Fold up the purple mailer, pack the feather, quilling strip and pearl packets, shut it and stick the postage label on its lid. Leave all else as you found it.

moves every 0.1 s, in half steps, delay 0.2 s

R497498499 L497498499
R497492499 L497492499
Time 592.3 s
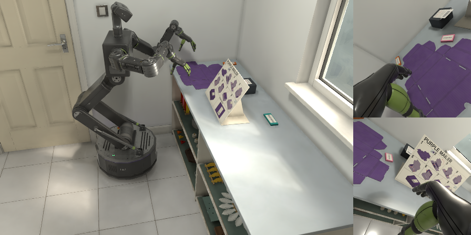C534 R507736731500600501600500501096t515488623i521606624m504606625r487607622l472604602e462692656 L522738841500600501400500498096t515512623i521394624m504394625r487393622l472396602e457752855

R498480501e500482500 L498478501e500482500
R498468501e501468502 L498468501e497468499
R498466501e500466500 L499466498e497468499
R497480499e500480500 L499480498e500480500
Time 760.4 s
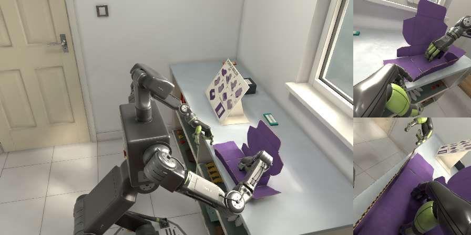C534 R590781533507600503470499595074t515502625i521591625m504591625r487592622l473592608e554739451 L540770584504567426400500494038t515489624i515417626m506457574r490460566l479461560e448711642

Rt500506500i500496501m500499500 L506510481t500496500i500504500m500499500r500500499l500501500
Rt500503500i500497500m500501500 L506510481t500495500i500505500m500500499l500500499
Rt500502500i500498500m500502500 L507508483t500498500i500501500m500500501r500500501l500500501
Rt500501500 L507508483t500495500i500506500m500501500r499500500l500499500
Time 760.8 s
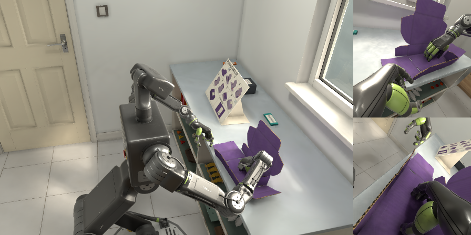C534 R591781533507600503470499595070t515505625i521591626m504589625r487592622l473592608e554739451 L541772581504567426400500494029t515484624i515423625m506456574r490460565l479461559e450712642

Rt500500501i500499500 L506510481t500497500i500502500m500500501r500500501l500500501
Rt500499500m500501500 L506510481t500495499i500506499m500500499r500500499l500500499
L508510482t500497500i500502500m500500501r500500501l500501500
Rm500501500 L508510482t500496500i500505500m500500499r500500499
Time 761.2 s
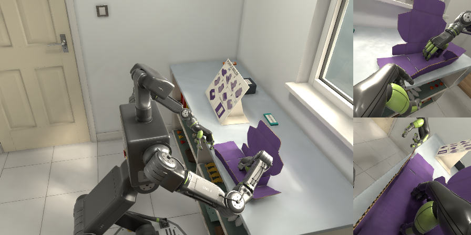C534 R590781533507600503470500595071t515505625i521591625m504590625r487592622l473592608e554739451 L542774578504567426400500494023t515479624i515427625m506457574r490460566l479461559e452715641

L506510481t500498501i500503501m500500501r500500501
L506508481t500499500i500502500l501500500
Rt500499500 L518506491t500492498i501508498m500500499r500500499l501499499
L536502503502498499500t500501500i500498500m500499500r500499500l500499500
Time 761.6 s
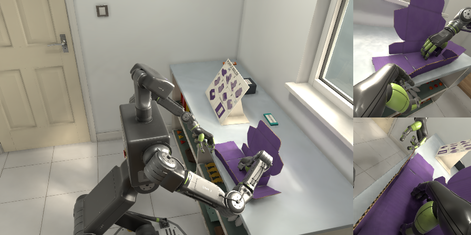C534 R590781533507600503470499595072t515504624i521591625m504591625r487592622l473592608e554739451 L544776574504567426400500494016t515475624i515432626m506457574r490460566l478461559e455717641

L545500508501494497500
L548498506500488496500i499493501m500500501r500500501l500500501
L544498497496482493500t500505500i499492500
L542494484490480490500i499493500
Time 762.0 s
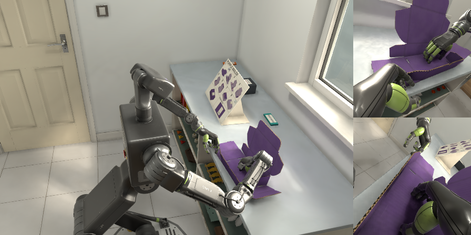C534 R590781533507600503470499595072t515504624i521591625m504591625r487592622l473592608e554739451 L552777574508567426400501491017t515475624i516432625m506456574r490459566l478461559e460721640

L534494470484482488500t500502500i499494500
L525494462481484485500
L514492463482486487500
L509490470485490490500t500499500i500498500
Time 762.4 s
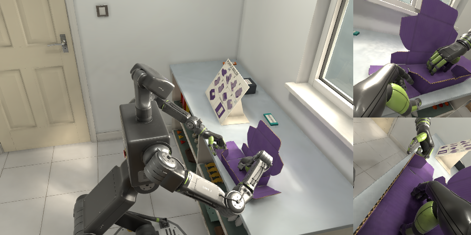C534 R590781533507600503470499595072t515504624i521591625m504591625r487592622l473592608e554739451 L561776570523559422403508477023t515479624i514425625m506457574r490460566l479461560e463728637

L507490476491496491500t500497500i501504500
L505490479494498494500t500496500i501505500
L504494478498500496500t500496500i501505500
L504500473502500495500t500501500i500505500
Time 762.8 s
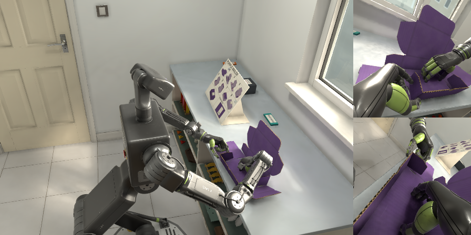C534 R590781533507600503470499595072t515504624i521591625m504591625r487592622l473592608e554739451 L563774564531549419405512471021t515477624i515426625m506457574r490460566l479461560e459741631

L504502473i500505500
L501500481499500503500i500505500
L501500488498500505500t500497499i500503499r500500499
L501500490498500505500t501492499i501506499m500500498r500500498l500500498
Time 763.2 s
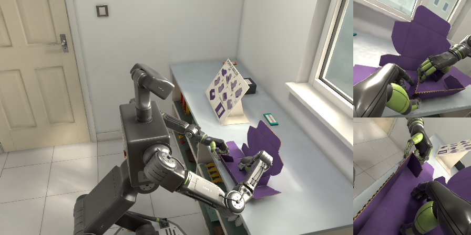C534 R590781533507600503470499595072t515504624i521591625m504591625r487592622l473592608e554739451 L563774559533548419406515470019t515477624i515431625m506457574r490460566l479461560e458747626

L500502491499500507500i501505499m500500497r500500497
L501500493498502508500m500500497r500500497l501500497
L503500496498502508500t500494499i500506499m500500497r500500497
L502500499499500510500t501493499i501507499m500500497r500500497l501499498
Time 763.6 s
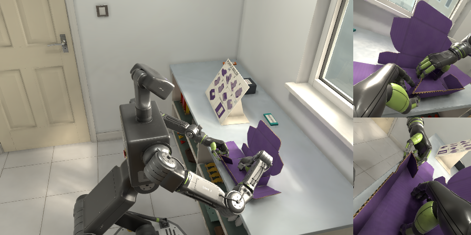C534 R590781533507600503470499595072t515504624i521591625m504591625r487592622l473592608e554739451 L563774558530548418405509470011t515472623i516435625m506457572r490460564l478461558e459749625

L504500498497500511500t501492498i501508498m500500497r500500497l500500498
L505500497497500511500t501491498i501508498m500500497r500500497l500500498e515488508
L505500497498500508500t501491498i501508498m500500497l500500498
L504500498t501491498i501507498m500500497r500499498l500499498
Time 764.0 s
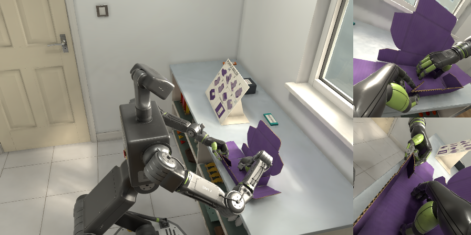C534 R590781533507600503470499595072t515504624i521591625m504591625r487592622l473592608e554739451 L564774557526548417404502471005t516468623i516440624m507457568r490460560l479460555e461747627

Lt500492498i500507498r500499498l500499498
Lt500493498i500506498m500499498
L501498502t500499500i500501500r500499498l500499498
L501500506i500500501m500499499
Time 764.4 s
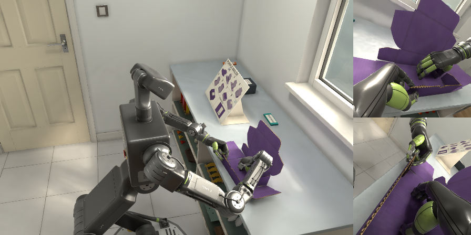C534 R590781533507600503470499595072t515504624i521591625m504591625r487592622l473592608e554739451 L564774557525548416404499471000t516463622i516445623m507457564r490459558l478459552e463745627

L503500510r499499499
L502500512t499497500i500502500r499499500
L500498513t499498499i500501499
L498498513t500498499r501500500
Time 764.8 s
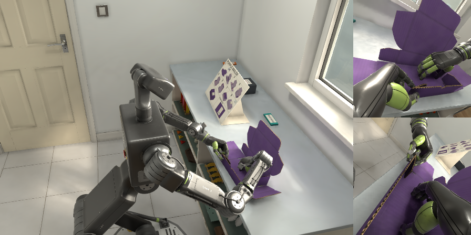C534 R590781533507600503470499595072t515504624i521591625m504591625r487592622l473592608e554739451 L564774559525548416404499471001t517465623i516443625m507456563r490458556l478458551e463744628

L497498511501500497500t500500499i500499499
L498498513503500496500t500499500
L494498514501500497500t500500499i500499500
L492498518501502497500i500499500
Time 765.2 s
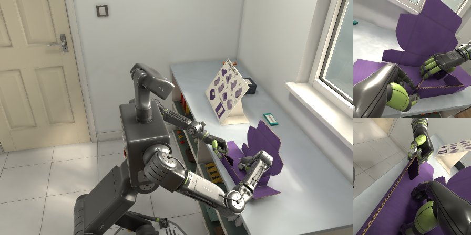C534 R590781533507600503470499595072t515504624i521591625m504591625r487592622l473592608e554739451 L564774562526549416404500471004t516467623i516442624m507455563r491458556l478458551e462742630

L491500521501504497500t500507500i500491501m500501504r499500503l501502502
L492500523501504497500t499509501i499490501r499501504l501502505
L490500524i499492501m500502505r500503504l500501504
L490498528t499504501m500500506r500501505l500501503
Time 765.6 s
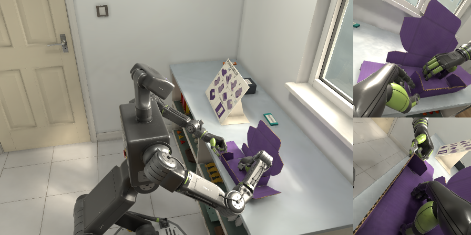C534 R590781533507600503470499595072t515504624i521591625m504591625r487592622l473592608e554739451 L562774566525549416404503472009t516470623i516436624m507456565r490458558l479460552e462736634

L489498535m499500506r500500504
L490498540i500499500m499499504r500499503l500500502
L499500539503502501500r500500502l500500502
L539500543510500506500m500499501r500500502
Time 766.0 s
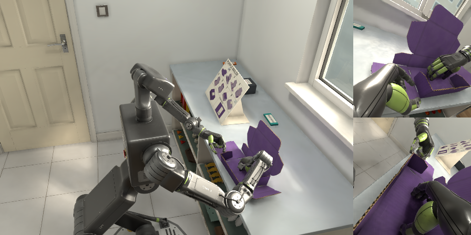C534 R590781533507600503470499595072t515504624i521591625m504591625r487592622l473592608e554739451 L560774574526548416404503473018t515476624i515431625m506457572r490460564l479461556e466721639

L580498548519498510500t500499500i500499500m500500501l501500502
L599498553524498510500t500494499i500504499
L605496555521498509500t500498500i500502500
L605498552518496508500t500496500i500504500
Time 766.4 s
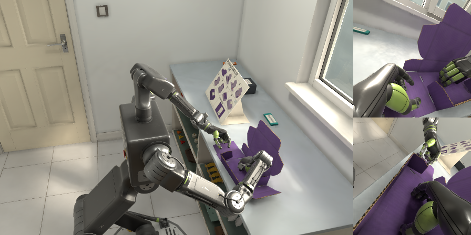C534 R590781533507600503470499595072t515504624i521591625m504591625r487592622l473592608e553739451 L571775584524557421404502472018t515476624i515429625m506457574r490460566l479461559e476710640

L607500547514496506500t500501501i500500501e602468449
Re497504499 L608502540t500495499i500504499r500500499e592504444
L601504523t500502500i499500500r499500500e576530443
L568510479e546534459
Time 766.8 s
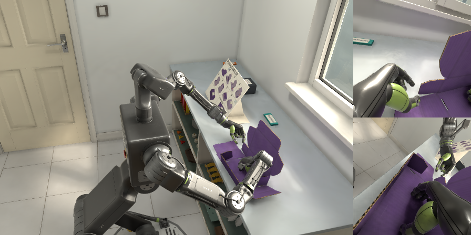C534 R590781533507600503470499595072t515504624i521591625m504591625r487592622l473592608e554739451 L595775596522567429404500471014t515473624i516432625m506457574r490460566l479461559e500698631

L527512445
L488506452
L460502472t500502500i500498500r501500500
L450498479498500501500t500502500
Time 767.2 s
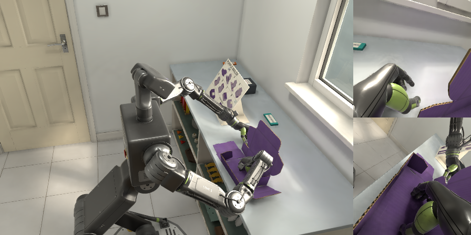C534 R591781533506600503470499595072t515504624i521591625m504591625r487592622l473592608e554739451 L606777591521567429404500471015t515474624i515432625m506457574r489460566l479461559e511703622

L451498476497500504500t500505500i500496500
L459498470493500504500t500505500
L470494462485500501500t500507500i500496500
L483494455478500501500t500506500
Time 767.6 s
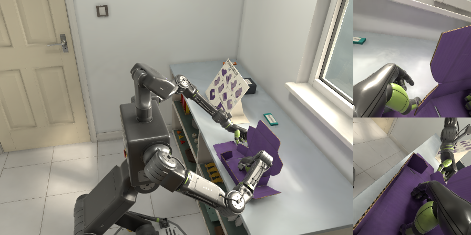C534 R591781533507600503470499595072t515504624i521591625m504591625r487592622l473592608e553739451 L596777586521566428405498470019t515476624i515429625m506457574r490460566l479461559e504703628

L493494454477500499500t501506500
L503492460478498498500t501504501
L508490468484498500500t501500501i500502500
L507492476491500500500t501493500i500505500
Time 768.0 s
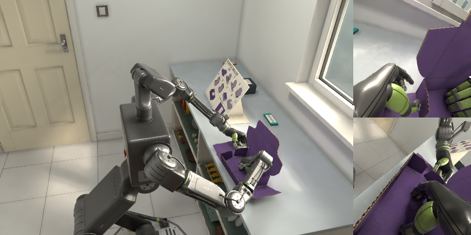C534 R591781533507600503470499595072t515504624i521591625m504591625r487592622l473592608e553739451 L593775577521554419405493471026t514482624i515426625m506457574r490460566l479461559e500708630

L507492478494500501500t502487498i501510498m500500497r500500497l500500498
L508496477t502482497i502515497l500500497
L511498474499500503500t501489498i501510498m500500497r500500497
L509500479500500500500t501493498i501508498m500500497r499500497l501499497
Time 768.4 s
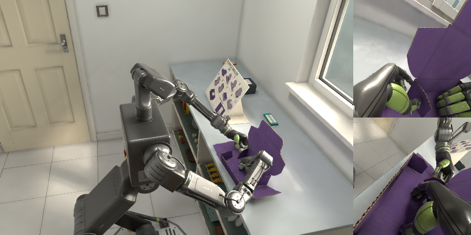C534 R591781533507600503470499595072t515504624i521591625m504591625r487592622l473592608e554739451 L595774572522548415405491471016t515475624i516431625m506457572r491460564l479461558e501711629

L504500486501500497500t501495498i500506498m500500497
L501500493t502495498i501507498m500500497r500500497l501499498
Lt501496499m500500497r500499497l500500498
L500498496t501492499i501509498m500500497l500500498
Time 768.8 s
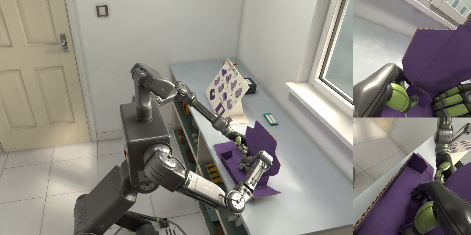C534 R591781533507600503470499595072t515504624i521591625m504591625r487592622l473592608e554739451 L597774569522548415405491470003t515466622i516439623m506457568r490460561l479460555e503713628

Lm500500497r500499497l500500498
Lt501491498i501508498m500499498l500499498
L500498496501500497500t501492498i501508498m500499498r500499498
L501498493i501508498m500499499l500499499
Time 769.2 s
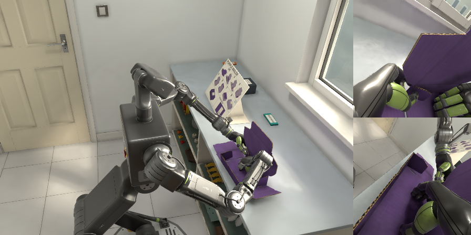C534 R591781533507600503470499595072t515504624i521591625m504591625r487592622l473592608e553739451 L597774569522548415405491470000t516462622i517443622m506457564r490459557l479460552e503713627

L502498492502500495500t501493498i501509498m500499499r499499499
L501500490502500492500
L500500491502502492500t501491497i501509497
L499500489502502492500i501509497r500499500
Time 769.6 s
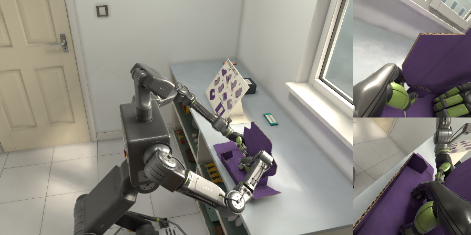C534 R591781533507600503470499595072t515504624i521591625m504591625r487592622l473592608e553739451 L597774569524548416405495470000t516461622i517445623m506455563r490458556l478459551e502715628

L499502489504500491500i502510497
L496502488503500489500t501491497
L494502489502502492500
hold
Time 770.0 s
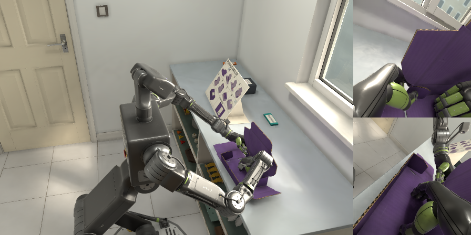C534 R591781533507600503470499595073t516503624i521590625m504591625r487592622l473592608e553739451 L598774568527549417405502470000t516460622i517445623m506455562r490457556l478458551e499720628

Li502512495
hold
L497502490500500500500
L494502494
L490500499t500494498i501510496
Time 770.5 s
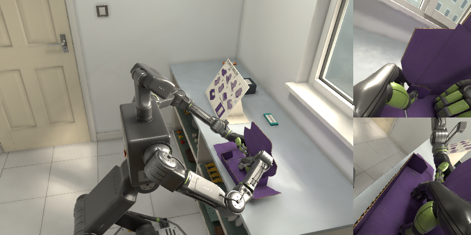C534 R591781533506600503470499595073t516503624i521590625m504591625r487592622l473592608e553739451 L597774568528549417405504470000t516459622i517444624m506455562r490457556l478458551e498723628

L489502501t500495499i501509497
L489502506t500497499i500505498
L491502509t500499500i500501500
L491502512499500503500t500502500i500500499
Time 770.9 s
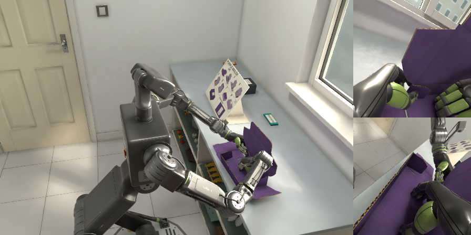C534 R590781533506600503470499595073t515503624i522590625m504591625r487592622l473592608e553739451 L596774569528548417405505470000t516459622i517443624m506455562r490457556l478458551e496723629

L492502518500500504500t500504500i501499500
L493500520500500504500t500501499i501502499
L495498521500500504500t500501499i500501499
L495498528498500505500t500509501i500494500m500501503r500501502l500501502
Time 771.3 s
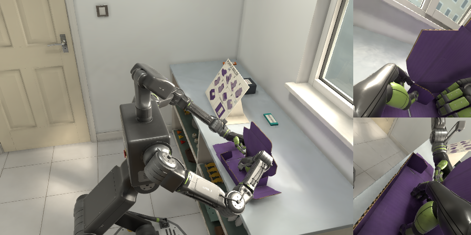C534 R590781533506600503470499595073t515504624i522591625m504591625r487592622l473592608e553739451 L595774571527548417404503471000t516462622i517439625m506455562r490457556l478458551e496721630

L491498539t499512502i498490500m500501506r500503504l500501503
L487498548t499510502i498492501m500500506r500502507l501503504
L484498554t499506501m500500506l501501505
L486498546t500503501m500500502r500500504
